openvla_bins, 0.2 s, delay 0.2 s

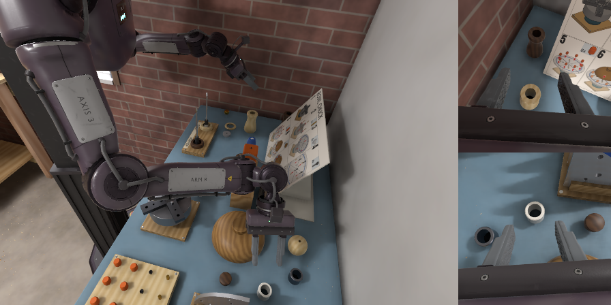R 94 266 599, -5 100 8, -100 -4 -6, 50. L 97 -281 970, 69 48 55, 10 68 -73, 60. Base. Camera 680, 8 -73 -67

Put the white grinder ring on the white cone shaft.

127 136 128 128 128 128 115 128 128 128 128 128 128 138 128 128 128
